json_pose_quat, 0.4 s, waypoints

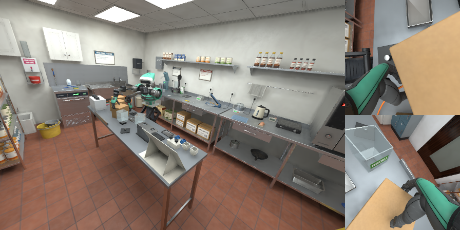R 609 -38 1034, -31 -7 -95, 92 23 -32, 79, tips 15 -6 124, 23 89 127, 6 88 126, -10 40 66, -21 39 60. L 411 -84 916, 27 -53 -81, 36 -72 59, 23, tips 15 -28 124, 24 -65 125, 6 -66 125, -10 -41 64, -22 -39 58. Base. Camera 1563 1535 1679, -77 -50 -38, -57 81 9
{"right": {"position": [0.609, -0.038, 1.034], "rotation": [0.101, -0.609, -0.777, 0.126], "gripper": 0.079, "thumb": [0.015, -0.006, 0.124], "index": [0.023, 0.089, 0.127], "middle": [0.006, 0.088, 0.126], "ring": [-0.010, 0.040, 0.066], "little": [-0.021, 0.039, 0.060]}, "left": {"position": [0.411, -0.084, 0.916], "rotation": [0.302, 0.925, 0.220, 0.072], "gripper": 0.023, "thumb": [0.015, -0.028, 0.124], "index": [0.024, -0.065, 0.125], "middle": [0.006, -0.066, 0.125], "ring": [-0.010, -0.041, 0.064], "little": [-0.022, -0.039, 0.058]}, "base": [0.000, 0.000, 0.000]}

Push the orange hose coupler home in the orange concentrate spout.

{"right": {"position": [0.603, -0.038, 1.037], "rotation": [0.103, -0.608, -0.777, 0.129], "gripper": 0.067, "thumb": [0.015, -0.005, 0.124], "index": [0.023, 0.085, 0.128], "middle": [0.006, 0.085, 0.125]}, "left": {"position": [0.407, -0.084, 0.915], "rotation": [0.303, 0.924, 0.220, 0.073], "gripper": 0.018, "thumb": [0.015, -0.031, 0.124], "index": [0.024, -0.062, 0.126], "middle": [0.006, -0.063, 0.125], "ring": [-0.010, -0.040, 0.067], "little": [-0.021, -0.039, 0.059]}}
